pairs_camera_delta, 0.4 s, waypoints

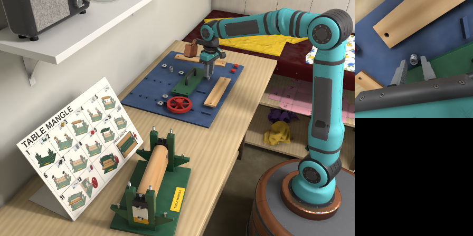R 156 -223 1747, -1 79 61, -63 47 -62, 33. Base. Camera 934, 1 -79 -61

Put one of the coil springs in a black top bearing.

position x=+0 y=+11 z=+8 rotation rx=+0.1 ry=+0.0 rz=+0.1 | base forward=+0 left=+0 turn_left=+0.0
